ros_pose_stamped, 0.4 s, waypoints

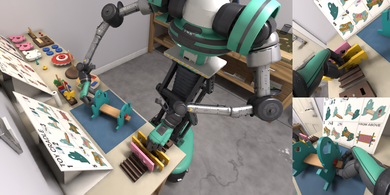R 454 -256 45, -23 67 -70, 95 33 0, 14, tips 15 27 124, 15 67 125, 7 43 74, -10 40 66, -21 39 59. L 408 131 51, 10 0 -99, -99 2 -10, 7, tips 15 -36 125, 24 -58 126, 6 -58 125, -10 -40 66, -21 -39 59. Base. Camera 721 341 747, -52 -46 -72, -71 71 6
right_pose: {position: {x: 0.4535, y: -0.2557, z: 0.0448}, orientation: {x: -0.535, y: -0.751, z: -0.223, w: 0.315}}
right_gripper: {position: 0.0138}
right_thumb: {thumb_x: 0.0152, thumb_y: 0.0267, thumb_z: 0.1243}
right_index: {index_x: 0.0153, index_y: 0.0675, index_z: 0.1252}
right_middle: {middle_x: 0.0067, middle_y: 0.0435, middle_z: 0.0741}
right_ring: {ring_x: -0.0097, ring_y: 0.0400, ring_z: 0.0661}
right_little: {little_x: -0.0209, little_y: 0.0392, little_z: 0.0595}
left_pose: {position: {x: 0.4077, y: 0.1312, z: 0.0514}, orientation: {x: -0.700, y: 0.712, z: -0.035, w: 0.037}}
left_gripper: {position: 0.0072}
left_thumb: {thumb_x: 0.0151, thumb_y: -0.0358, thumb_z: 0.1246}
left_index: {index_x: 0.0239, index_y: -0.0577, index_z: 0.1258}
left_middle: {middle_x: 0.0063, middle_y: -0.0583, middle_z: 0.1250}
left_ring: {ring_x: -0.0099, ring_y: -0.0401, ring_z: 0.0664}
left_little: {little_x: -0.0215, little_y: -0.0391, little_z: 0.0593}
base: {forward: 0.0000, left: 0.0000, turn_left: 0.000}

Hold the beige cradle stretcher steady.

right_pose: {position: {x: 0.4537, y: -0.2555, z: 0.0452}, orientation: {x: -0.535, y: -0.751, z: -0.223, w: 0.315}}
right_gripper: {position: 0.0000}
right_thumb: {thumb_x: 0.0156, thumb_y: 0.0328, thumb_z: 0.1229}
right_index: {index_x: 0.0157, index_y: 0.0625, index_z: 0.1239}
right_middle: {middle_x: 0.0066, middle_y: 0.0435, middle_z: 0.0732}
right_ring: {ring_x: -0.0097, ring_y: 0.0400, ring_z: 0.0652}
right_little: {little_x: -0.0214, little_y: 0.0392, little_z: 0.0588}
left_pose: {position: {x: 0.4079, y: 0.1311, z: 0.0511}, orientation: {x: -0.700, y: 0.712, z: -0.035, w: 0.036}}
left_gripper: {position: 0.0000}
left_thumb: {thumb_x: 0.0155, thumb_y: -0.0445, thumb_z: 0.1223}
left_index: {index_x: 0.0231, index_y: -0.0529, index_z: 0.1248}
left_middle: {middle_x: 0.0063, middle_y: -0.0551, middle_z: 0.1242}
left_ring: {ring_x: -0.0099, ring_y: -0.0401, ring_z: 0.0645}
left_little: {little_x: -0.0214, little_y: -0.0391, little_z: 0.0583}
base: {forward: 0.0002, left: -0.0002, turn_left: 0.000}
